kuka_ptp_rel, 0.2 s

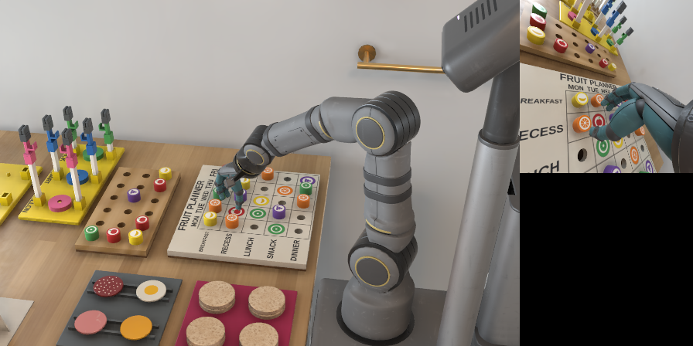R joints 20 -2 -14 128 -22 19 29, 388 -232 86, -1 0 -100, 71 -71 -1, 41, tips 12 12 105, 20 66 105, 5 66 105. Torso joints 506. Base. Camera 119 970 984, 14 -82 -56, -99 -16 -1

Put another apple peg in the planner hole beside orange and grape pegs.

PTP_REL {A1 -3.47, A2 6.33, A3 2.48, A4 -7.56, A5 -3.87, A6 3.21, A7 8.80}
GRIP(41.2)
